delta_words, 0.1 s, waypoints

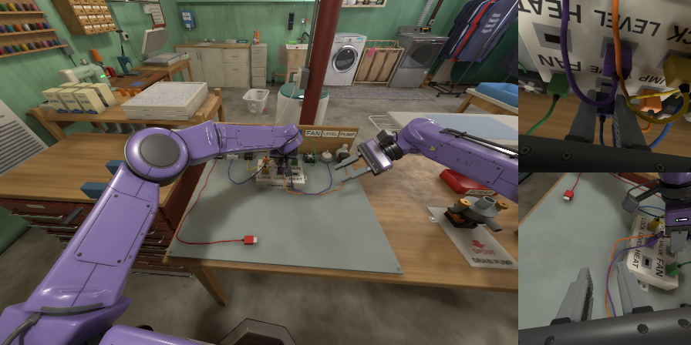R 260 375 394, -78 62 -3, -32 -35 88, 33. L 90 444 556, 4 82 57, -100 0 8, 23. Base. Camera 524, 0 69 73, 100 0 0

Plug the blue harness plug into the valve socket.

R left 1 tipaway 0 L left 2 down 6 away 1 close 23 B500500500
